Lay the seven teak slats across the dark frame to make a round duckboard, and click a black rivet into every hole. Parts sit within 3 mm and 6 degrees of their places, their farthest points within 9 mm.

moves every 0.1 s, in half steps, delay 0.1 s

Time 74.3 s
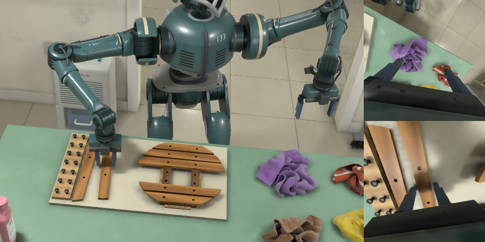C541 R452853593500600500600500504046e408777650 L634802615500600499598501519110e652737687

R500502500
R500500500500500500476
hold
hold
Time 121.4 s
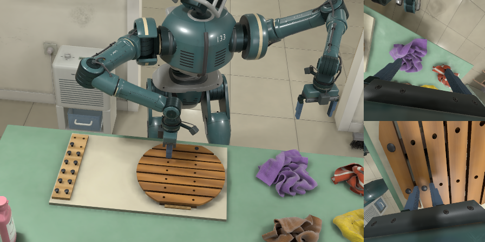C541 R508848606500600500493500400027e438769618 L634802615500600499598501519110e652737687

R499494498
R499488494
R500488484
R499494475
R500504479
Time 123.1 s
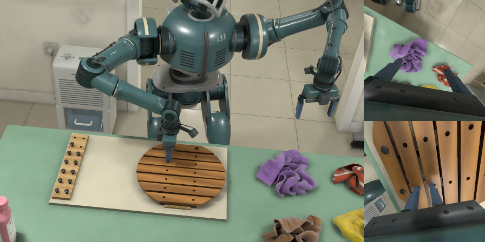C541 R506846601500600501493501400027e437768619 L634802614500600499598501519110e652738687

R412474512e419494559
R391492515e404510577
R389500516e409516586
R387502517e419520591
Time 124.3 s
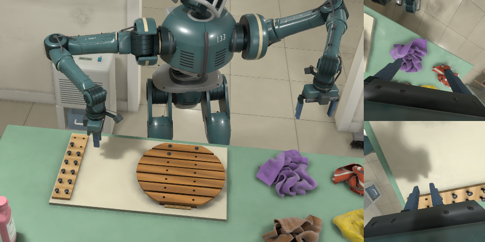C541 R436843612500600499493499400027e400785677 L634802615500600499598501519110e652737687

R398504516
R421502511
R448500507
R476500502
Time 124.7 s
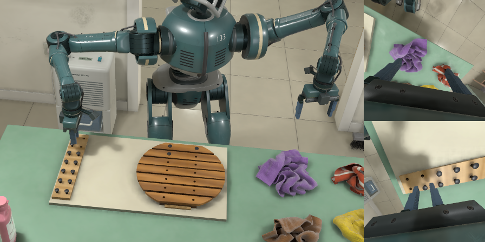C541 R419844615500600500493500400027e400788687 L634802615500600499598501519110e652737687

R493500500500502500500
hold
hold
R500500500
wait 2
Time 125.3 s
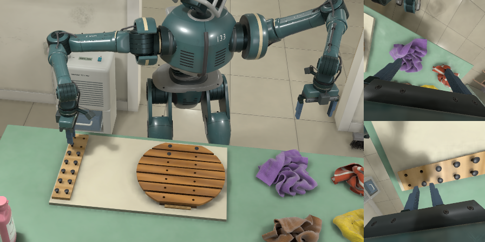C541 R418844615500600500493500400027e400788687 L634802615500600499598501519110e652737687

R502512499
R503522501
R501526502
R500522500
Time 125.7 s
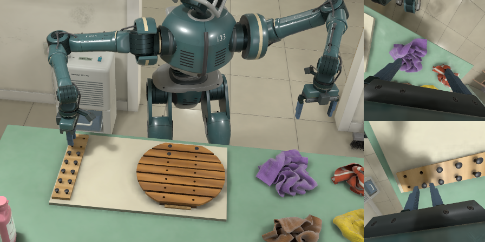C541 R418847615500600500493500400027e400788687 L634802615500600499598501519110e652737687

R499516498
R500508500
R500504500
hold
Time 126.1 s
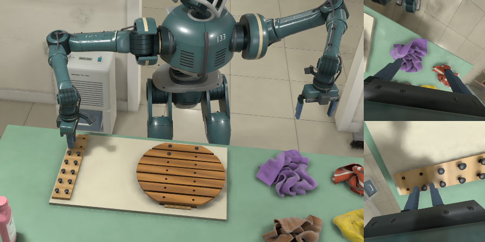C541 R418850615500600500493500400027e400788687 L634802615500600499598501519110e652737687

R500500500
R500500500501500502480
hold
hold
hold
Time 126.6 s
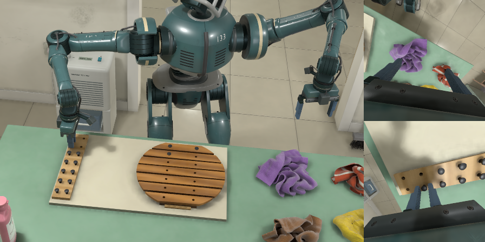C541 R418850614500600500493500400015e400787686 L634802615500600499598501519110e652737687

hold
hold
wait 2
R500484500
R504464500
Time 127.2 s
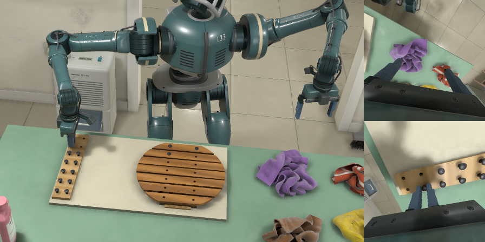C541 R418849614500600500493500400014e400787686 L634802615500600499598500519110e652737687

R520444498e500504493
R539438496
R568458490
R594486487
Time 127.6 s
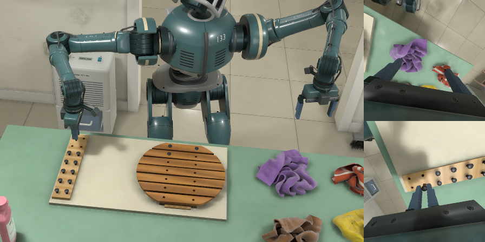C541 R427837613499600500492500400014e400786683 L634802615500600499598500519110e652737687

R606500487
R609502487501500497500
R609504487
R609504487
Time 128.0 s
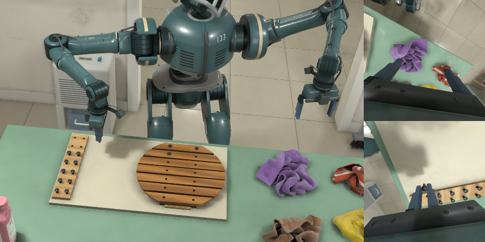C541 R450838610500600500493500400014e401780667 L634802615500600499598500519110e652737687

R608502490e533462409
R608502490
R607500488
R608502490
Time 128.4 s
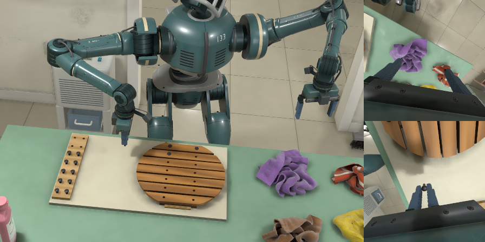C541 R473838608500600501493500400014e410772646 L634802615500600499598500519110e652737687

R608502490
R609502492e577474413
R609502492e585474420
R607502493e590480429
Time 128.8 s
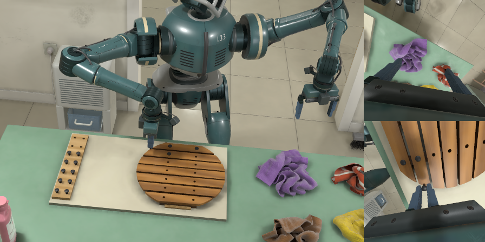C541 R497839606500600500492500400014e427766626 L634802615500600499598500519110e652737687

R607502493e597486436
R607500493
R605502494
R598502494
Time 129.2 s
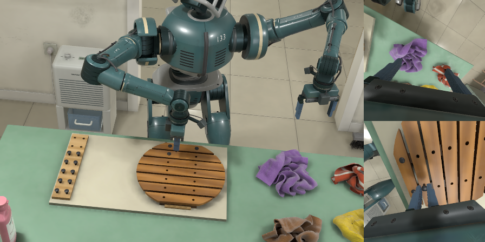C541 R520839605500600501492501400014e449764614 L634802615500600499598500519110e652737687

R574502496
R547500498
R522500499
hold
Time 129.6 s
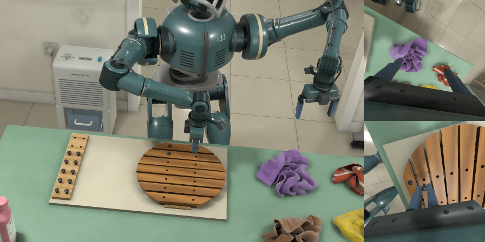C541 R532839604500600500493500400014e460765610 L634802615500600499598500519110e652737687

hold
hold
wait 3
R503506501
R506512499
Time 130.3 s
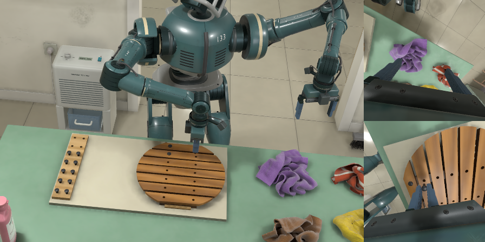C541 R532839604500600500493500400014e460765610 L634802615500600499598501519110e652737687

R506516499
R503516498498498501500
R502516499
R500516500
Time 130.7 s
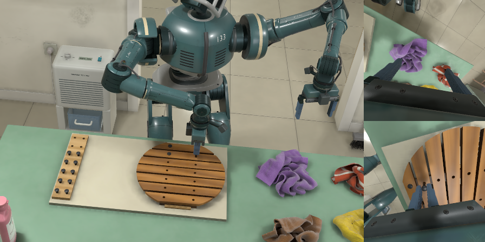C541 R533843604500600500493500400014e462767609 L634802615500600499598501519110e652737687

R501518502
R501520502
R500518500
R500514500
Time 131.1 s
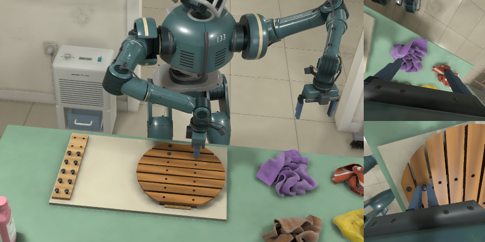C541 R533847604500600500493500400014e462769609 L634802615500600499598501519110e652737687

hold
hold
hold
R499500498500500500513
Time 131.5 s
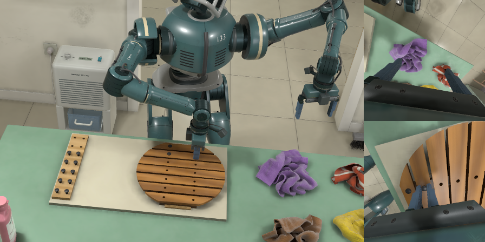C541 R533848604500600500493500400014e462770609 L634802615500600499598501519110e652737687

hold
hold
hold
R500496500
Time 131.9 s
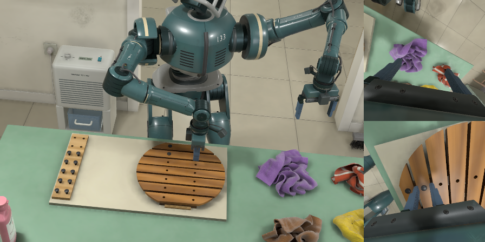C541 R533848604500600500493500400027e462770609 L634802615500600499598501519110e652737687

R499490498
R499488491
R500492479
R500500477
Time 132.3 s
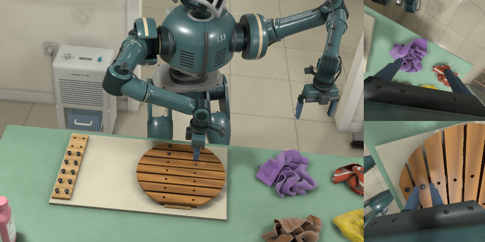C541 R533846601500600500493500400027e462769609 L634802615500600499598501519110e652737687

R500508484
R499516494
R497524499
R496532500
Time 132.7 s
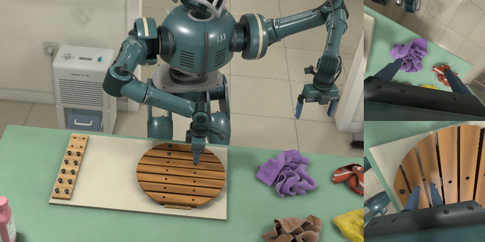C541 R533847599500600500494500400027e462770609 L634802615500600499598501519110e652737687

R494540501
R494544501
Re503512498
hold
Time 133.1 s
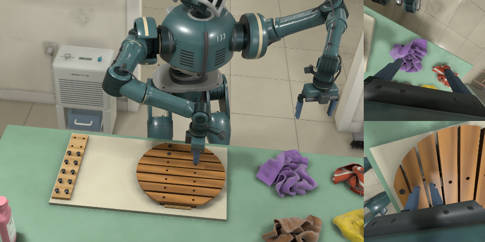C541 R533847599501600500494500400027e462770609 L634802615500600499598501519110e652737687

hold
R494512501
R487484501
R453472502
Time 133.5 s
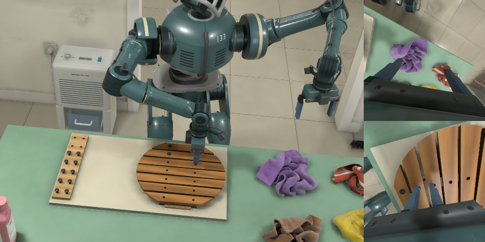C541 R531847599500600501493501400027e461769609 L634802614500600499598501519110e652738687

R420470503
R401486500
R396498501e404494542
R394502502e408496549
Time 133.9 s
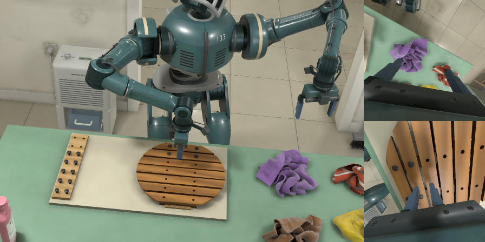C541 R512843600500600500493500400027e442767616 L634802615500600499598501519110e652738687

R394502504
R393500503
R393500503
R394502502
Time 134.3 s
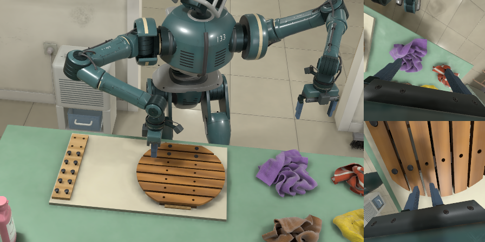C541 R489843601500600500493500400027e422769630 L634802615500600499598501519110e652738687

R394502502
R394502502
R393502503
R394502502500502500500
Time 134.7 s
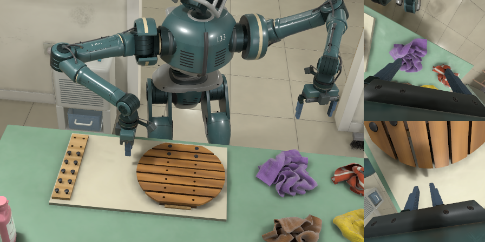C541 R466843601500600500494500400027e409774648 L634802615500600499598501519110e652738687

R394500502
R394500502
R395502503
R395502503
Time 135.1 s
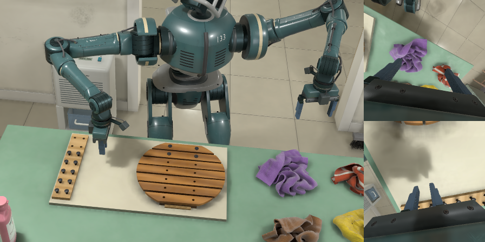C541 R443843602501600500493500400027e402780664 L634802615500600499598501519110e652738687

R403502501
R427502501
R454500501
R478500501
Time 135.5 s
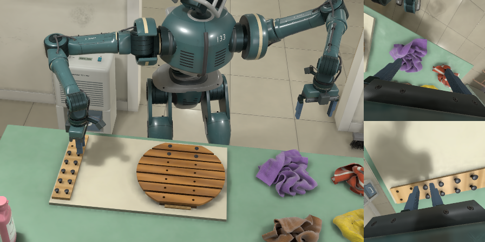C541 R427844603501600500493500400027e400782672 L634802615500600499598501519110e652738687

hold
hold
hold
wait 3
R502512499
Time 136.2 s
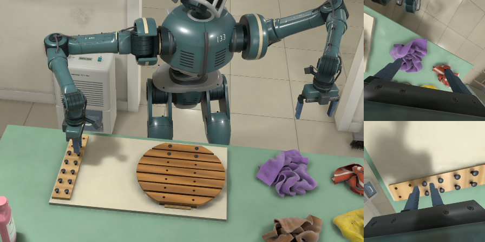C541 R426844603500600500493500400027e400782673 L634802615500600499598501519110e652738687

R502522499
R500526500
R500522500
R500516500
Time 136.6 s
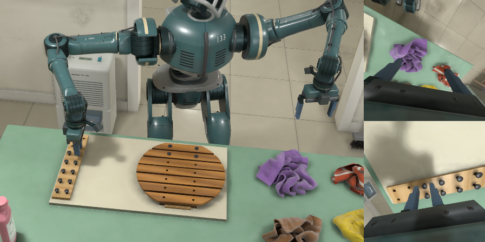C541 R426848603500600500493500400027e400782672 L634802615500600499598500519110e652738687

hold
R500502500
R500502500500500500480
hold
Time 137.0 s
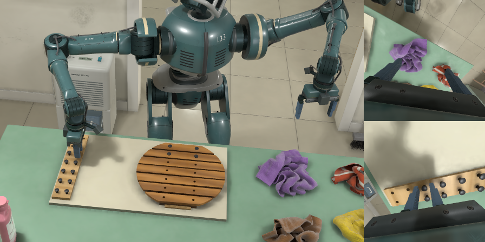C541 R426850603500600500493500400027e400782672 L634802615500600499598501519110e652738687

hold
hold
hold
hold
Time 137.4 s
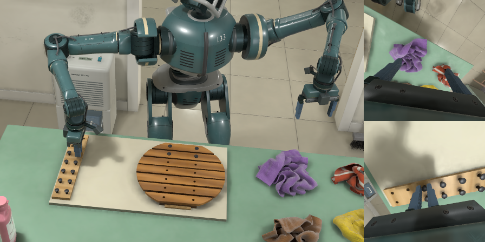C541 R426850603500600500493500400014e400782672 L634802615500600499598501519110e652738687

R500482500
R503464498
R520446498
R543438498
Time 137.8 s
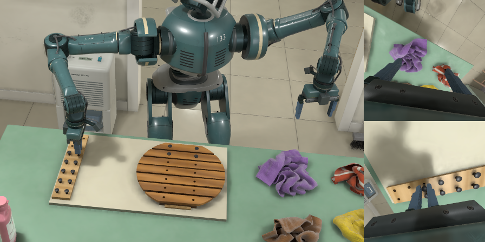C541 R428843602500600499493499400014e400782672 L634802615500600499598500519110e652738687

R575458493
R599486491
R608502490e520472431 Le500498500
R611504491
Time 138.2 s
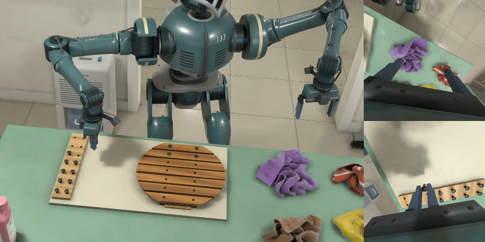C541 R447838601500600500493500400014e403778661 L634802615500600499598500519110e652737687

R610502489
R612506493
R611504491
R611502491
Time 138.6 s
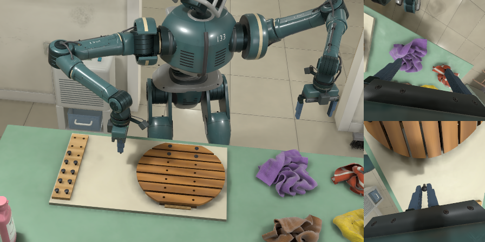C541 R471838598500600500493500400014e412771643 L634802615500600499598500519110e652737687

R609502492e568474418
R608502490e576472423
R607502488
R602504491
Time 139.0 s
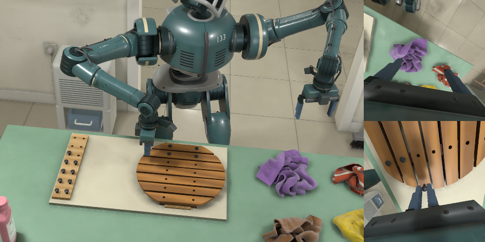C541 R494839596500600500493500400014e428766626 L634802615500600499598500519110e652738687

R578502494
R549500497
R522500499
hold
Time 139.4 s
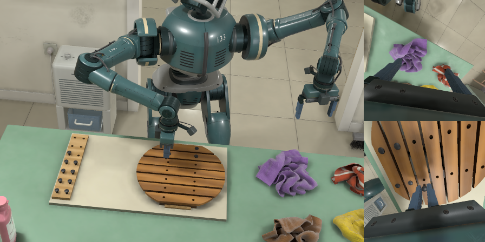C541 R506839595500600500493500400014e438766619 L634802615500600499598500519110e652738687

hold
hold
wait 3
R503508498
R505514497502498499500
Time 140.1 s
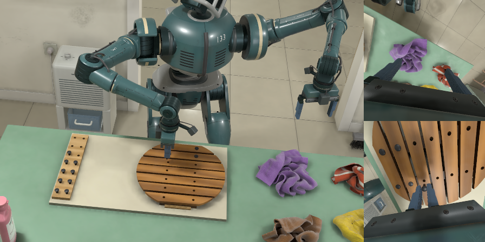C541 R507840595500600500493500400014e438766619 L634802615500600499598501519110e652738687

R506516499
R504516500500500500500
R503516501
R500516500
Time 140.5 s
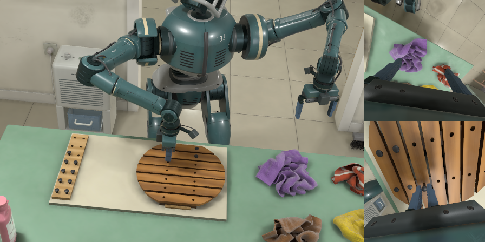C541 R508843595500600500493500400014e439768618 L634802615500600499598501519110e652738687

R500518500
R500520500
R500518500
R499514498
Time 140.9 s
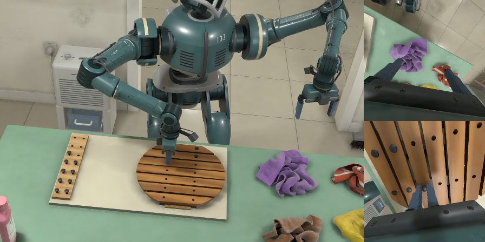C541 R508847595500600500493500400014e440770617 L634802615500600499598501519110e652738687

hold
hold
hold
R499500498500500500513
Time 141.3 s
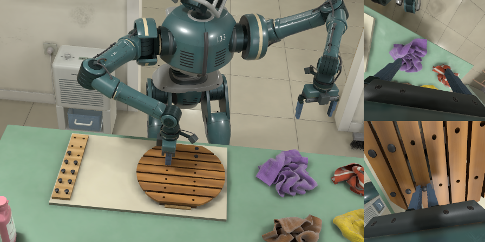C541 R508848595501600500493501400014e440770617 L634802615500600499598501519110e652738687

hold
hold
hold
R500496500
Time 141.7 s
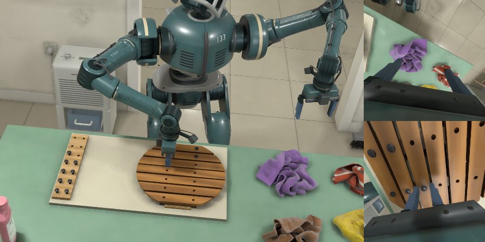C541 R507848595501600500493501400027e440770617 L634802615500600499598501519110e652738687

R499490498
R498488489
R499492478
R500498477
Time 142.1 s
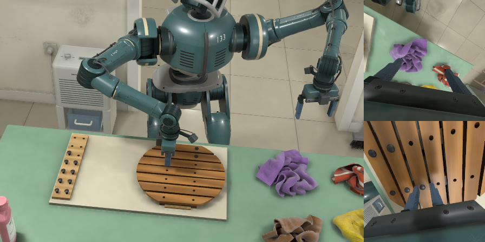C541 R507846592500600500493500400027e440769617 L634802615500600499598501519110e652738687

R499508487
R499516494
R497526499
R497534502e507506496
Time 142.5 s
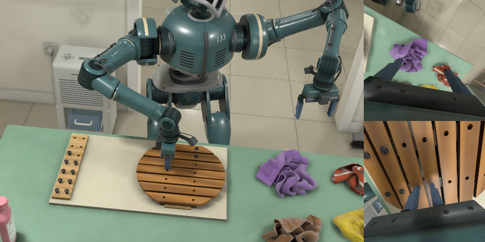C541 R507847591501600500493500400028e440770617 L634802615500600499598501519110e652737687

R496542500e502512496
R494546501e502516496
hold
hold
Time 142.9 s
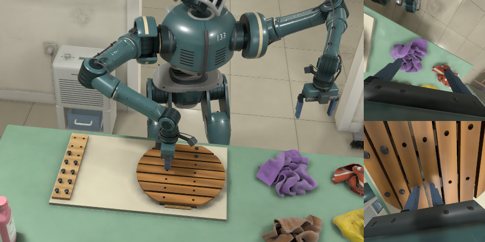C541 R507847591502600501494501400028e441770617 L634802615500600499598501519110e652737687

hold
hold
R494512501
R485482502
R447472505
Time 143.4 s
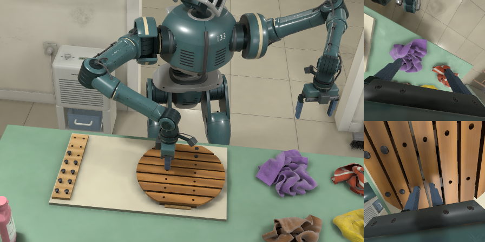C541 R507847591501600502494502400027e440769617 L634802615500600499598501519110e652737687

R414472511
R392488514
R388498515
R388502515
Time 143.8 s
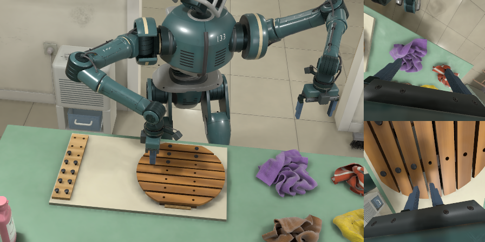C541 R488843593501600500493500400027e422770631 L634802615500600499598501519110e652737687

R388502515
R388502515
R386502516
R388502515
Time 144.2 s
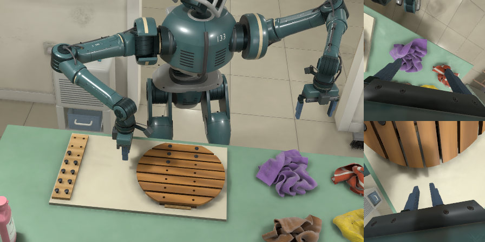C541 R463843597501600500493500400027e408775649 L634802615500600499598501519110e652737687

R388502515
R387502513
R388502515
R391502515
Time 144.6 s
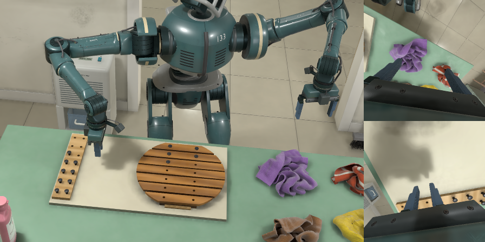C541 R439844600501600500493500400027e401780666 L634802615500600499598501519110e652737687

R397502514e490522554
R420502510e497520539
R447500505
R476500502
